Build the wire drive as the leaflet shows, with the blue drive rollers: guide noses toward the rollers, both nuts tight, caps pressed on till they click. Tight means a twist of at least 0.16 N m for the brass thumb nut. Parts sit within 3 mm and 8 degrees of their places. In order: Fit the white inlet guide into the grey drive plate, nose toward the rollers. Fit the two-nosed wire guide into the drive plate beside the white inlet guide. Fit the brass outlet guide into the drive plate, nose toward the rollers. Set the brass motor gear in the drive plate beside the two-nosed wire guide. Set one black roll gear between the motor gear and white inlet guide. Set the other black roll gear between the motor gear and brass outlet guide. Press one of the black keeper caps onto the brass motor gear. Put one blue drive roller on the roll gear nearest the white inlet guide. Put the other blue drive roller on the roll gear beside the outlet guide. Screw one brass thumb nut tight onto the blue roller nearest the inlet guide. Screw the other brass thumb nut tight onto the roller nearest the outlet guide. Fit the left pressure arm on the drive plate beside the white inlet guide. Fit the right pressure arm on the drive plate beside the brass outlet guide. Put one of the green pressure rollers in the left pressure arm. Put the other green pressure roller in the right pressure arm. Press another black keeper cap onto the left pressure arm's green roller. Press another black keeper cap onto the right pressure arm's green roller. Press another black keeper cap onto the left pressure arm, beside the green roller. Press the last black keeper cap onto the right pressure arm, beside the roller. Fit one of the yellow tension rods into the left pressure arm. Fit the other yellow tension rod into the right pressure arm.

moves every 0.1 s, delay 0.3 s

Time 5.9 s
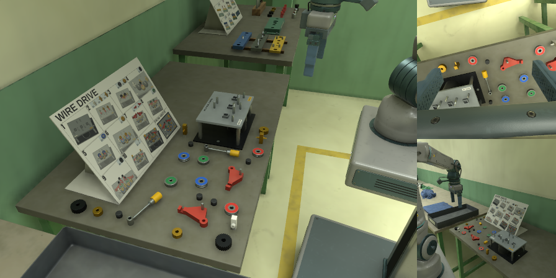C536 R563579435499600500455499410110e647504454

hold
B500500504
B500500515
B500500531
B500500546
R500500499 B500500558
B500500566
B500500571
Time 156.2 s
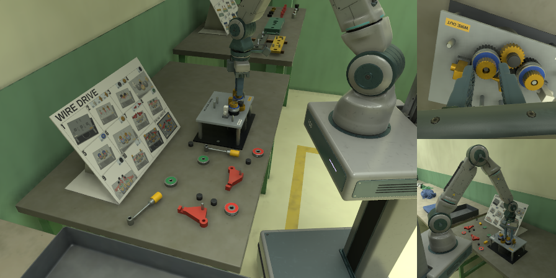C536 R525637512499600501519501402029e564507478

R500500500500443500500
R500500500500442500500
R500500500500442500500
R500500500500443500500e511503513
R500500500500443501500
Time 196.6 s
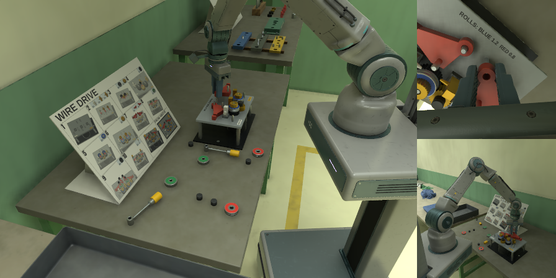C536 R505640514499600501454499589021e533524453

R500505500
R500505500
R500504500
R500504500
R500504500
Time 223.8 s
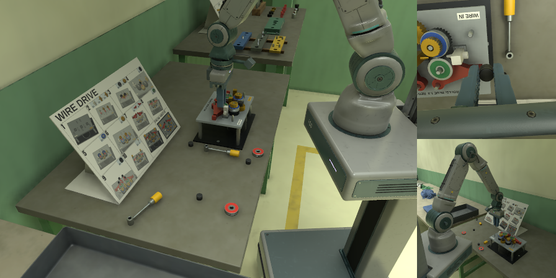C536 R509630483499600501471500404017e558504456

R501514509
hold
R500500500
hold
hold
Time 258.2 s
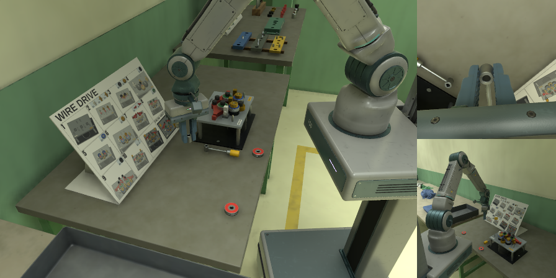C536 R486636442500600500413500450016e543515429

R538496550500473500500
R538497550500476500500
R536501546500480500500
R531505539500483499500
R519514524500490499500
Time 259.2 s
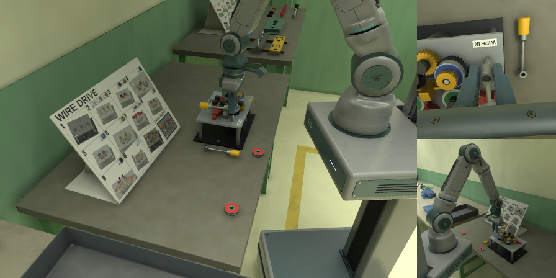C536 R518640483500600500469500405016e557505461

hold
R500502500
R501503499
R500504499
R499504500
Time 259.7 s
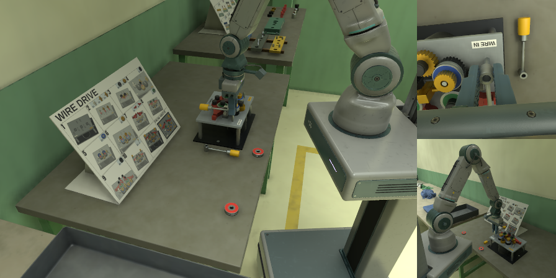C536 R518640483500600500469500405016e556506461

R499505500
R500505500
R500505500501500501500
R500505500
R500505500
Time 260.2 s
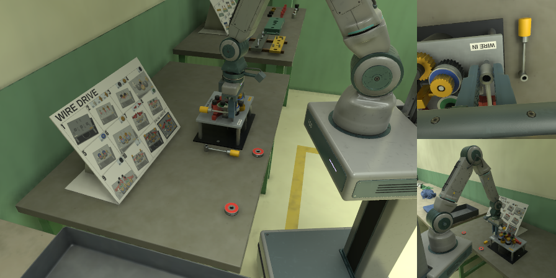C536 R518643483500600500469500405016e554507462

R500505500
R500505500
R500505500
R500505500
R500505500
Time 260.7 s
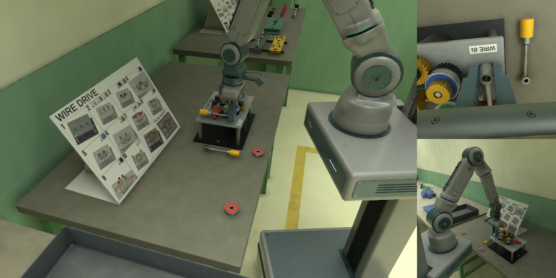C536 R518646483500600501469501405016e552509463

R500503500
hold
hold
R500500500500500500500
hold
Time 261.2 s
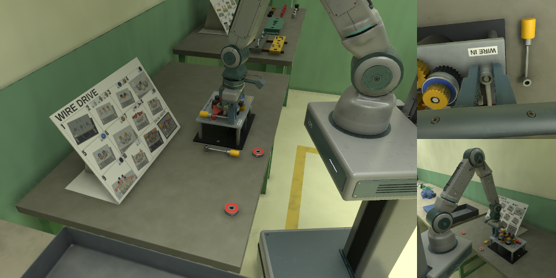C536 R518648483499600501469501405016e551510463

hold
hold
R500500500500500500515
R500500500500500500505
hold
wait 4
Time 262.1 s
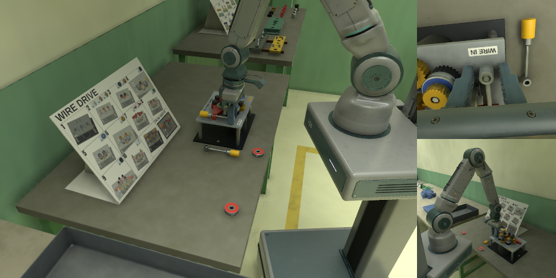C536 R518648483499600501469501405031e551510463

hold
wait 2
R500489500
R500478500
R501473497
R501477492
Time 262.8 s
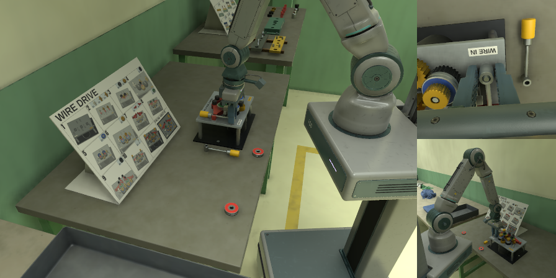C536 R518647483499600501469501405021e551510463

R502498479500500502500
R503522466501499504500
R502537463502499506500
R502541467501500506500
R502536479501500505500
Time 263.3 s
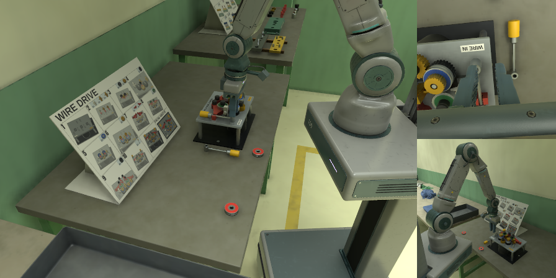C536 R519640476497600501469500405021e558504458

R501527489
R500515495500500502500
hold
hold
hold
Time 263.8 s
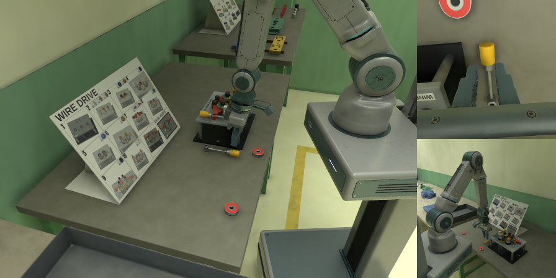C536 R519658463489599504470500405021e544514456

R500507500500500500512
R500514501
R499517501
R498516500
R499515500
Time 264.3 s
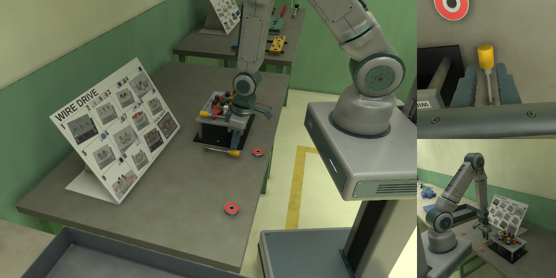C536 R519661463488599504470500405033e542515457

R500513500
R500507500
hold
hold
R501500500500500501500
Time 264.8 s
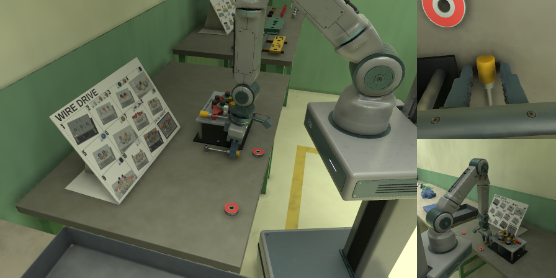C536 R518669464488599504470500405033e535523460

R502501500500500502500
hold
hold
hold
R500499500500500500467
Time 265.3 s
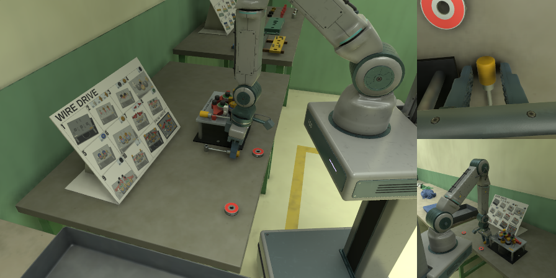C536 R519669464486599504470499405033e535524461

hold
R500500500
hold
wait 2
R500488500
R500478497
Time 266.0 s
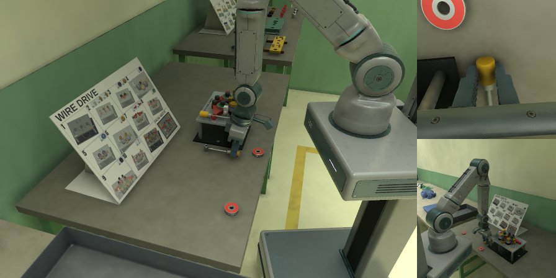C536 R519669464486599504470499405021e535524462

R500478481501503500500
R499485464501507499500
R498496452500509499500
R499506451500509499500
R500514466500506500500
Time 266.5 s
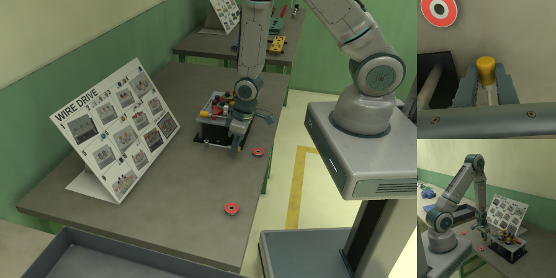C536 R519661458486599505467500406021e540517456

R500518483500503500500
R500512495
hold
hold
R500500500
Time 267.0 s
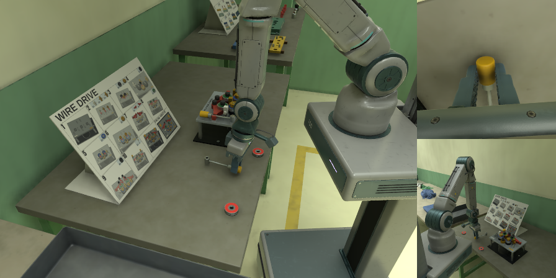C536 R518667440488599506456500410021e536521436

R499503500500501500500
R499505500
R500505500
R500504500499500501500
R500499500500500500500
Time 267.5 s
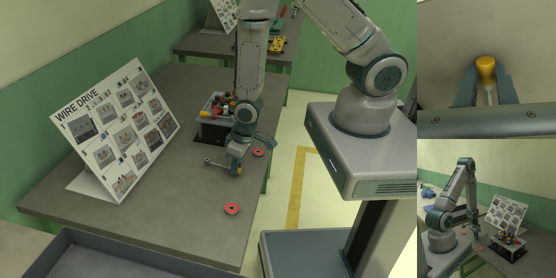C536 R518668440488599506455500411021e534522436

R501498500500500499500
R500499500
hold
hold
R500500500
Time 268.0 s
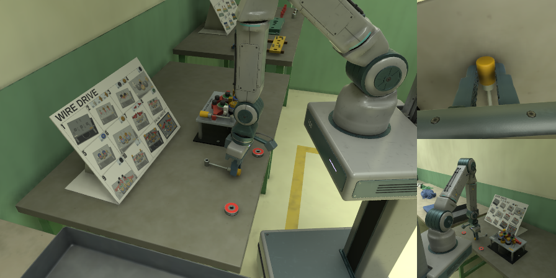C536 R518668440488599506455500411021e533523436

R500500500500500500515
R500500500500500500509
hold
hold
hold
hold
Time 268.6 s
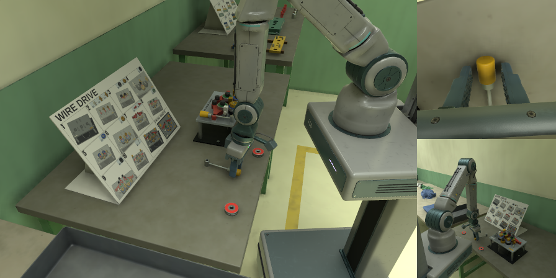C536 R518669440488599506455500411033e533523437

R501492500
R501484500
R502478499
R502476499
R501484499
R500495500
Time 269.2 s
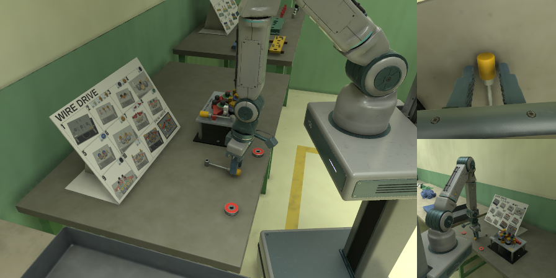C536 R518665440488599506455500411030e536520436

hold
hold
R496498501500489501500
R492497503500477501500
R488497505500466501500
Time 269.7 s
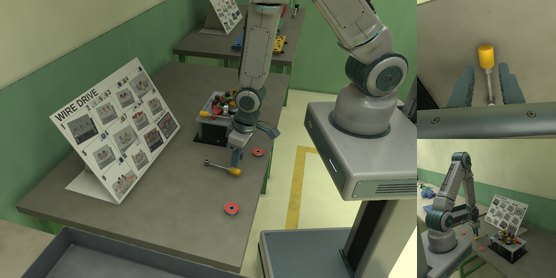C536 R519659440488599506455500411030e542514433

R487498505501459501500
R488498504501456501500
R489498504501455501500
R489498505502455502500
R490499504502455502500
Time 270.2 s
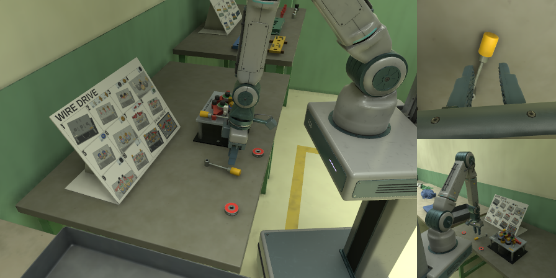C536 R514657442485599500502501400030e542514442

R491499503502455501500
R491499504503455500500
R491499505503455500500
R491499504503455501500
R491499505503455501500
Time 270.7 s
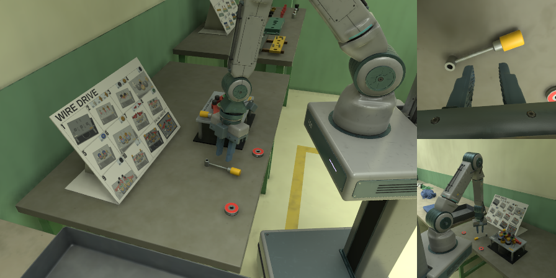C536 R508657444487599492577505436030e542515456

R491499505504455500500
R490499506504455500500
R490500506504455500500
R489500507505456500500
R488499507505457500500
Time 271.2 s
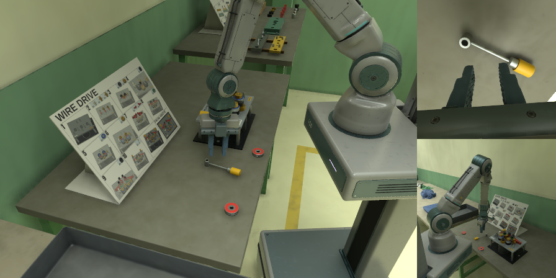C536 R504656447495599491598507518030e542520471

R489499506504464500500
R491499506503474500500
R495499503502486501500
hold
R500500500
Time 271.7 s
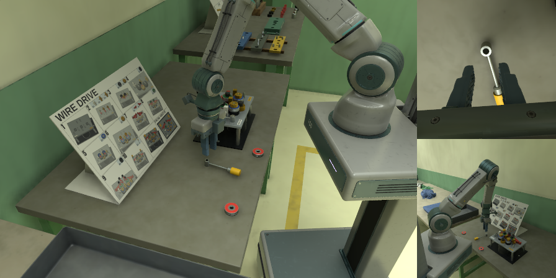C536 R498656450500600498556501583030e540527481

hold
hold
hold
R500511500
R499521500500500499500
R499526501
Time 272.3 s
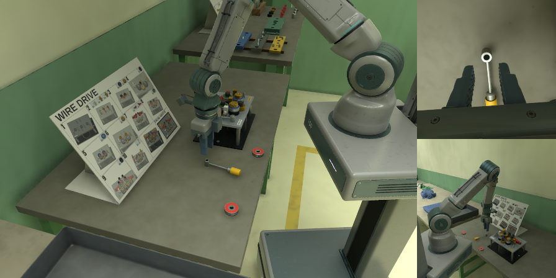C536 R496656451500600500545500589030e540527481

R499526501
R500521500
R500514500
R500507500
hold
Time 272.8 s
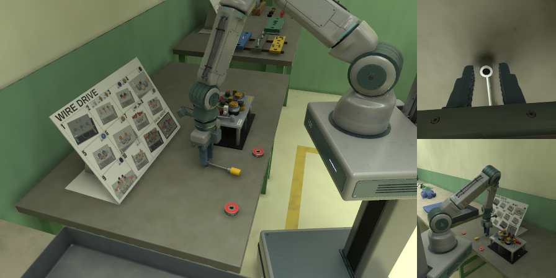C536 R496668451501600500545500589030e533536480

hold
R500500500500500500471
hold
hold
hold
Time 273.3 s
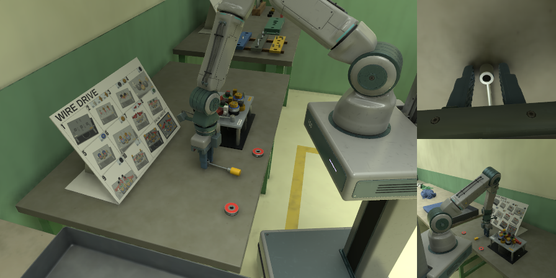C536 R496670451501600500545500589027e532537480

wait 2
R500486500500503500500
R501470502500509500500
R504456508500522500500
R507450515500534500500
R511451523500541500500
R514457529500544499500
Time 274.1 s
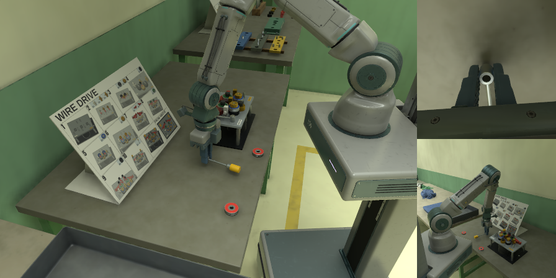C536 R496664452500600500551500586016e535532480

R516465534500545499500
R516471536500545499500
R517476537500544499500
R518481538500544499500
R518484539501545500500
